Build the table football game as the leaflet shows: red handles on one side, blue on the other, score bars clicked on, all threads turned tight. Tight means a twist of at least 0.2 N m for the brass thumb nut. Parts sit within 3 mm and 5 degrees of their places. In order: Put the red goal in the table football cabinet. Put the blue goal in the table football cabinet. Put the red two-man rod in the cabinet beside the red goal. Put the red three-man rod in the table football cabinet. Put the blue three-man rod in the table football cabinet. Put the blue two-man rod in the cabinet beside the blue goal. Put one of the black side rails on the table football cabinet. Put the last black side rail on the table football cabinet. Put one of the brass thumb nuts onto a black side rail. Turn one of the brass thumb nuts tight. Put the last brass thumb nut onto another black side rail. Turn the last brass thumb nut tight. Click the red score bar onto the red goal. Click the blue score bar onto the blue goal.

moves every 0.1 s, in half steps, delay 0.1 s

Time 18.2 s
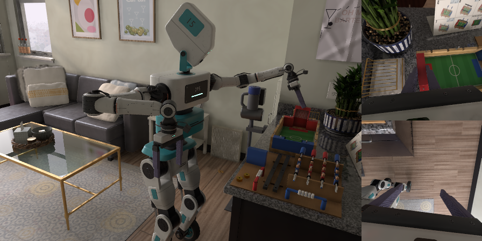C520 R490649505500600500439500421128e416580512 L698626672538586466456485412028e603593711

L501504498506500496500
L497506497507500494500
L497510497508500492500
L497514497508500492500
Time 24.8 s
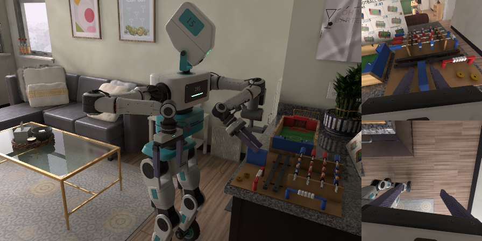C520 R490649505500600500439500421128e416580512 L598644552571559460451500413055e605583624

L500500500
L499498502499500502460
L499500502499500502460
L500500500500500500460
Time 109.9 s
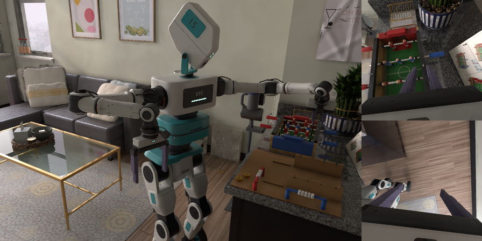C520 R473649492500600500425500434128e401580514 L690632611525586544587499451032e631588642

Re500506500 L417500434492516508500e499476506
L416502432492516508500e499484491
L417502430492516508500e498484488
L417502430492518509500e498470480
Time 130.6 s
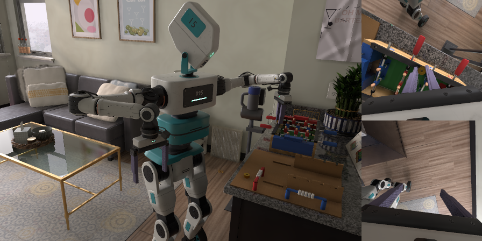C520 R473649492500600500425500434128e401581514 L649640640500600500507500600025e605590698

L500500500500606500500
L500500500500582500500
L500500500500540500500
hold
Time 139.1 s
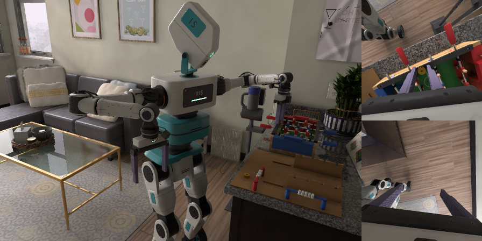C520 R473649492500600500425500434128e401581514 L649640640500600500568500573035e605590699

L500500500500454500500
L500500500500414500500
L500500500500396500500e499506497
L500500500500394500500
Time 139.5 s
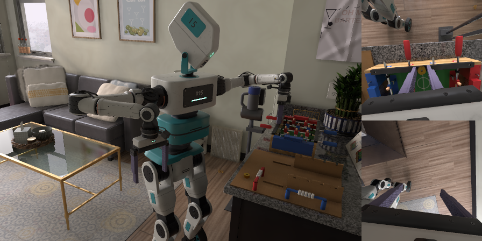C520 R473649492500600500425500434128e401581514 L649640640500600500530500595035e605589699

L501500498500394500500
L500500500500394500500
L500500500500394500500
L500500500500394500500e498504499
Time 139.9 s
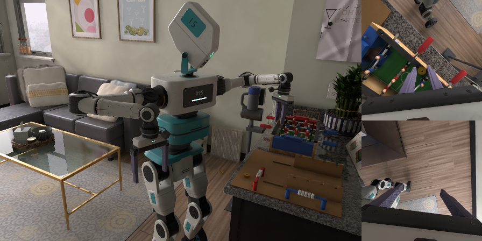C520 R473649492500600500425500434128e401581514 L649640640500600500442500581035e605589698

L500500500500392500500
L500500500500392500500
L500500500500394500500
L500500500500394500500
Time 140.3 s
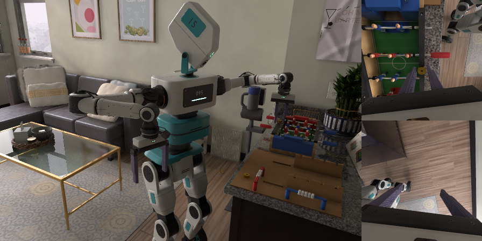C520 R473649492500600500425500434128e401580514 L649640640500600500403500522035e605590698

L500500500500394500500e499506497
L498500499500394500500
L501500498501394498500
L500500500501394498500
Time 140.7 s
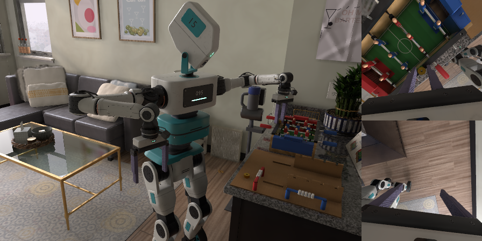C520 R473649492500600500425500434128e401581514 L649640640500600500423500436035e605590698

L500500500500394500500
L500500500500394500500
L500500500500394500500e498504499
L500500500500394500500
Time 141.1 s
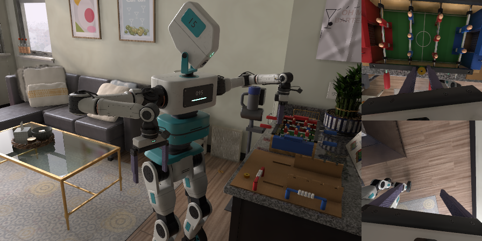C520 R473649492500600500425500434128e401581514 L649640640500600500495500400035e605590698

L500500500500392500500
L500500500500392500500
L500500500501394498500e498504499
L500500500500394500500
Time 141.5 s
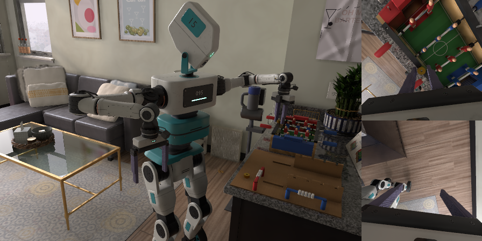C520 R473649492500600500425500434128e401581514 L649640640500600500570500428035e605590698

L500500500500394500500
L499500502500394500500
L500500500500394500500
L500500500500400500500e501502498
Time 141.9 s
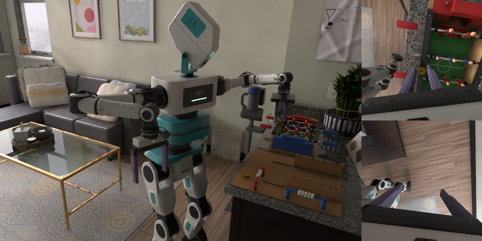C520 R473649492500600500425500434128e401581514 L649640640500600500600500502035e605589699

Re499492502 L501500498500440500500
L500500500500480500500
hold
L500500500500500500465
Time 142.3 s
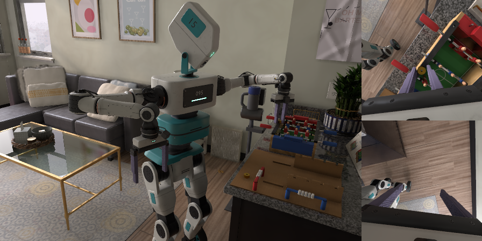C520 R473649492500600500425500434128e401580514 L649640640500600500595500530035e605590699

hold
hold
hold
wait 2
L500500500500508500500
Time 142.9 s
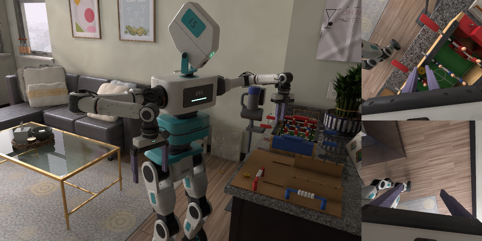C520 R473649492500600500425500434128e401580514 L649640640500600500596500530025e605590699

L500500500500546500500
L500500500500586500500
L500500500500604500500e500504496
L500500500500606500500
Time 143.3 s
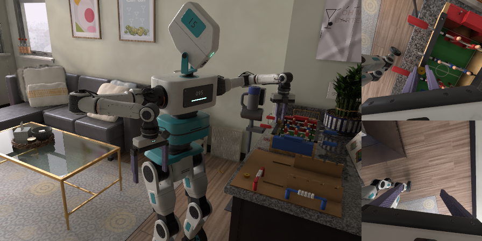C520 R473649492500600500425500434128e401580514 L649640640500600500599500485025e605590699

L500500500500606500500
L500500500500606500500
L500500500500606500500
L500500500500608500500e502502496
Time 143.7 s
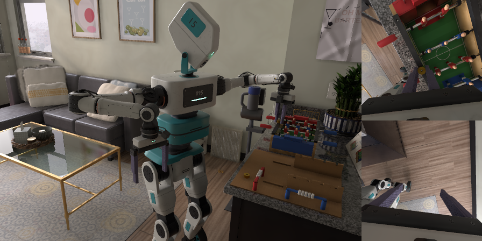C520 R473649492500600500425500434128e401579514 L648640640500600500565500424025e604590699

L500500500500608500500
L500500500500606500500
L500500500500606500500
L501500498500606500500e502502496
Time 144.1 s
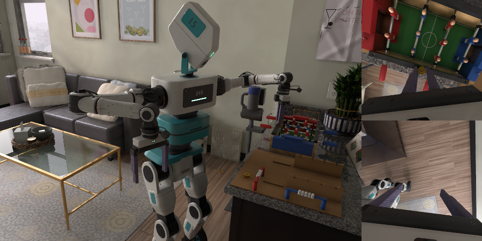C520 R473649492500600500425500434128e401580514 L648640640500600500488500401025e604590699

L501500498500606500500
L501500498500608500500
L501500498500608500500
L501500498500606500500e502504496
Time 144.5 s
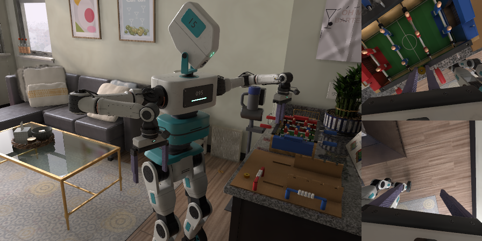C520 R473649492500600500425500434128e401580514 L649640640500600500413500450025e605589699

L501500498500606500500
L501500498500608500500
L501500498500608500500
L499500497500606500500
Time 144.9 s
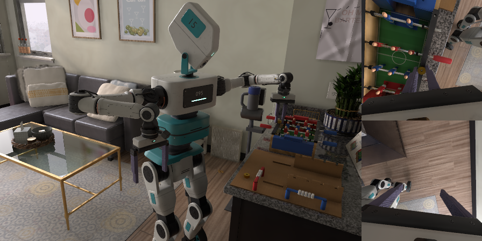C520 R473649492500600500425500434128e401580514 L649640640500600500402500520025e605590699

Re498500499 L499500497500606500500e500506500
L499500497500606500500
L499500497500608500500
L498500499500608500500
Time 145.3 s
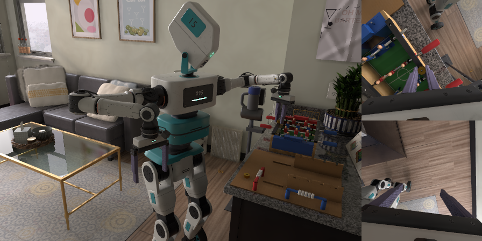C520 R474649492500600500425500434128e401580514 L649641640500600500457500590025e605590698

L498500499500606500500
L498500499500606500500e498504499
L498500499500606500500
L498500499500600500500
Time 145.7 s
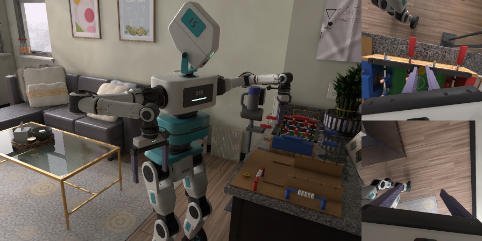C520 R473649492500600500425500434128e401580514 L649641640500600500527500596025e605590698

L498500499500562500500
hold
hold
L498500499500500500500
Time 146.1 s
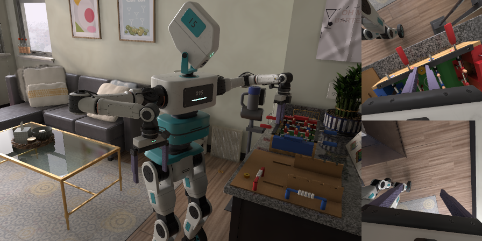C520 R473649492500600500425500434128e401580514 L649641640500600500568500573025e605590699

L498500499500500500510
hold
hold
hold
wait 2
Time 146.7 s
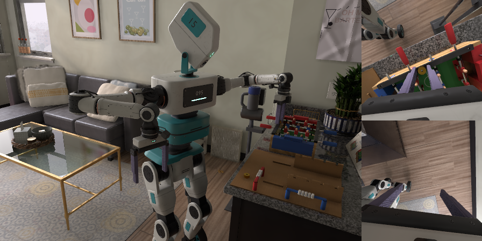C520 R473649492500600500425500434128e401580514 L648641640500600500568500573035e605590699

L502500501500492500500
L502500501500454500500
L500500500500416500500e501502498
L500500500500398500500
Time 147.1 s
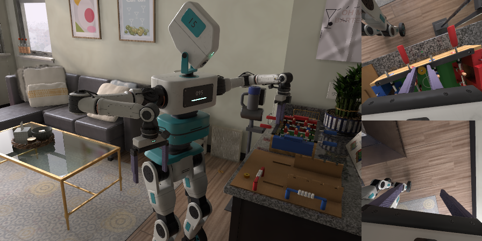C520 R473649492500600500425500434128e401580514 L649641640500600500556500583035e605590699

L500500500500394500500
L500500500500394500500
L500500500500396500500e498504499
L500500500500396500500
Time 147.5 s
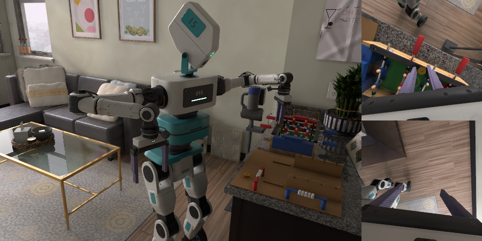C520 R473649492500600500425500434128e401580514 L649641640500600500470500595035e605590698

L500500500498394499500
L500500500498394499500
L500500500500394500500e498504499
L500500500500394500500
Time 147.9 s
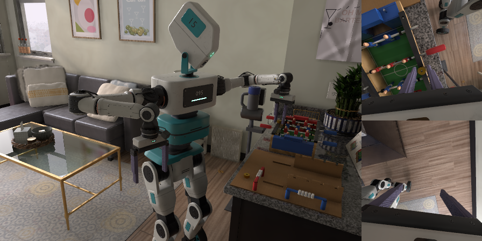C520 R473649492500600500425500434128e401580514 L649641640500600500415500553035e605590699

L500500500500396500500
L500500500500396500500
L500500500500394500500
L500500500500394500500e498504499
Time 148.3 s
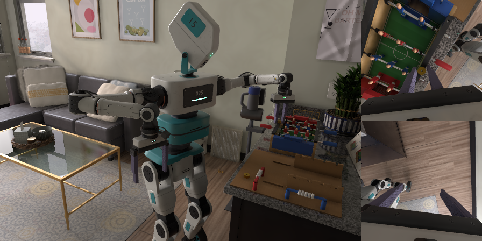C520 R473649492500600500425500434128e401580514 L649641640500600500406500465035e605589698

L500500500500394500500
L500500500500394500500
L500500500500402500500
L500500500501440498500
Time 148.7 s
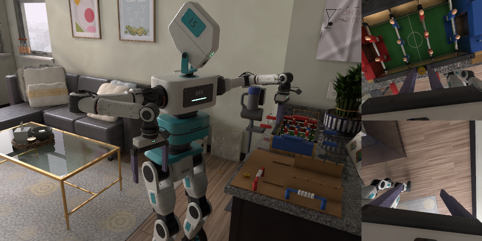C520 R473649492500600500425500434128e401580514 L649641640500600500453500412035e605590698

hold
L500500500500498500500
L500500500500500500465
hold
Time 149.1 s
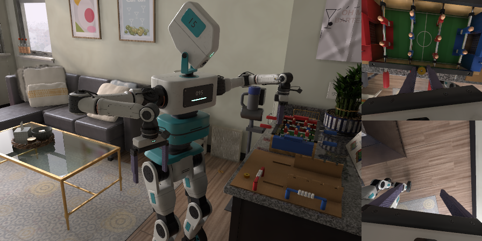C520 R473649492500600500425500434128e401580514 L649641640500600500478500402035e605589699

hold
hold
hold
hold
L500500500500508500500
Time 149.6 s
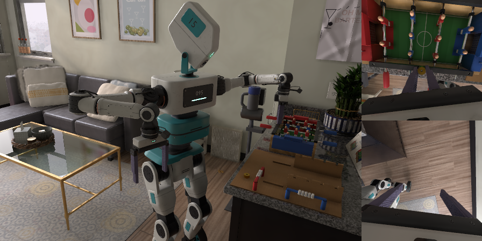C520 R473649492500600500425500434128e401580514 L649641640500600500478500403025e605589699

L500500500499544502500
L500500500499582502500e498506499
L500500500500598500500
L500500500500600500500
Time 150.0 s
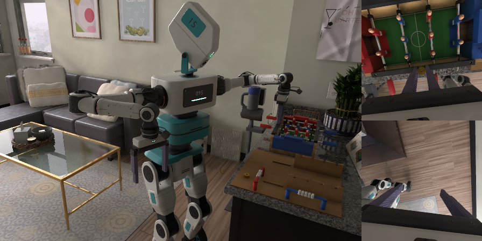C520 R473649492500600500425500434128e401580514 L649641640500600500439500421025e605590698

L500500500500600500500
L500500500500600500500
L500500500500600500500e499506497
L500500500500600500500
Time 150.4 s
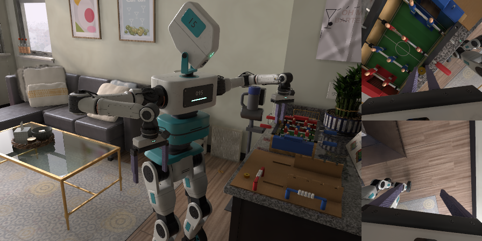C520 R473649492500600500425500434128e401580514 L649641640500600500403500476025e605589699

L500500500500600500500
L500500500500600500500
L500500500500602500500
L500500500500602500500
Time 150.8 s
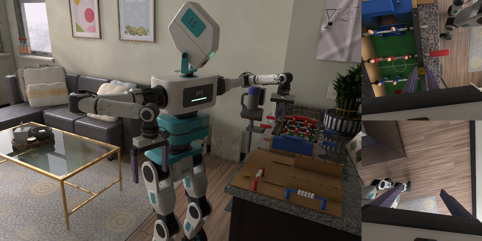C520 R473649492500600500425500434128e401580514 L649641640500600500414500551025e605590699

L500500500500600500500e502502496
L500500500502600501500
L500500500502602501500
L500500500500602500500
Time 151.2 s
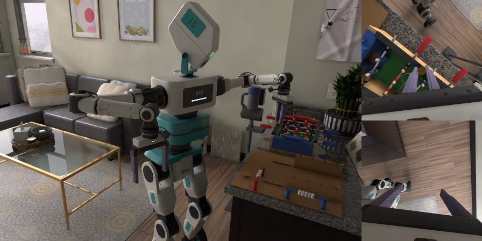C520 R473649492500600500425500434128e401580514 L649641640500600500474500596025e605590699

L498500499500604500500e500506496
L498500499500598500500
L501500498500560500500
hold
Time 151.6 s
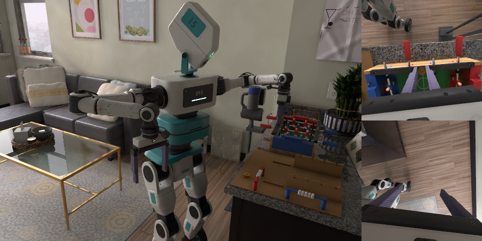C520 R473649492500600500425500434128e401580514 L649641640500600500551500586026e605590699

L500500500500506500500
hold
hold
L501500498500504500513
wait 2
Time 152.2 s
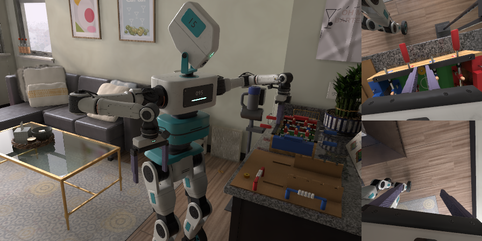C520 R473649492500600500425500434128e401580514 L649641640500600500554500584026e605590698

hold
L500500500
hold
L499496502
L500474500
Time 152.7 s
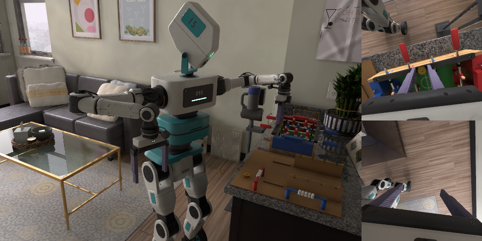C520 R473649492500600500425500434128e401580514 L649641640500600500555500583039e605590698

L495452491500496500506
L475458461500478500500
L458476430500462500500
L450488413502454501500
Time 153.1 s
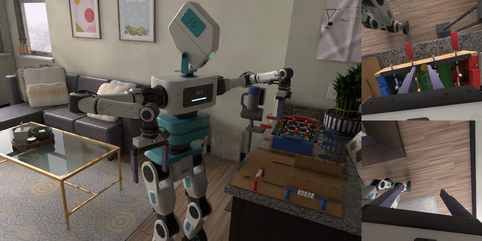C520 R473649492500600500425500434128e401580514 L645633634500600500545500589039e609588694

L445494409500452500500
L445498409499452502500
L447498410499452502500
L447500410497452501500
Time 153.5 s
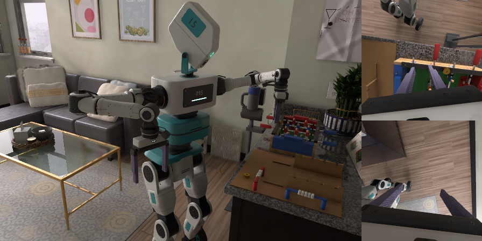C520 R473649492500600500425500434128e401580514 L635631616500600501515499599045e616585686

L445500411497452501500e534474430
L447498410498452499500
L447498410498452499500
L445502409499452502500
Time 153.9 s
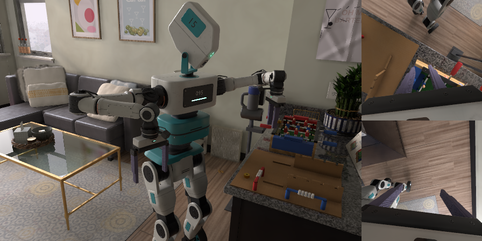C520 R473649492500600500425500434128e401580514 L621631594501600501474500597045e627579664

L447502410497450501500
L447502410497450501500e510476404
L447502410497452501500e503476401
L447504410498452499500e498482403
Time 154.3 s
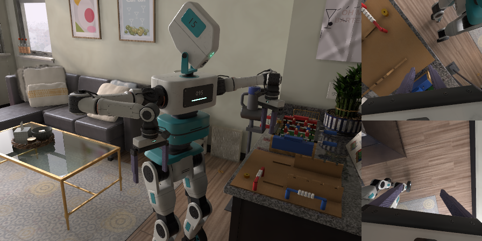C520 R473649492500600500425500434128e401580514 L609631574500600501440499580045e630574641

L447504410498452499500e490484402
L447504410497452501500e483484403
L447504410497452501500e477486407
L447506410498452499500
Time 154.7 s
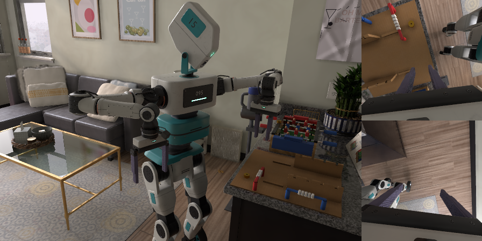C520 R473649492500600500425500434128e401580514 L599632556500600501418499557045e627571624

L447508410498452499500
L447508410498452499500
L448510413498454499500
L453522417498456499500
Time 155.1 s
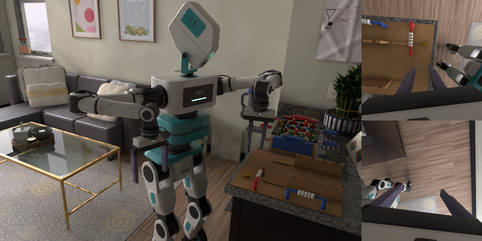C520 R473649492500600500425500434128e401580514 L586634536500600501403500523045e618569603

L462538427496462498500
L475558452496476500500
L490574478497488501500
L499566493
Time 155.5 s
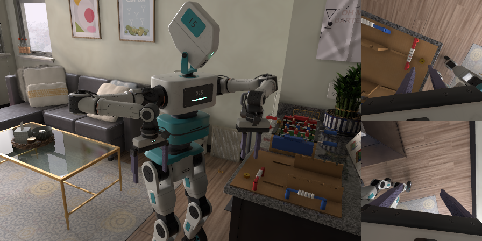C520 R473649492500600500425500434128e401580514 L577644520500600501400500495045e609575588

L501548498
L502530501
L502518501
hold
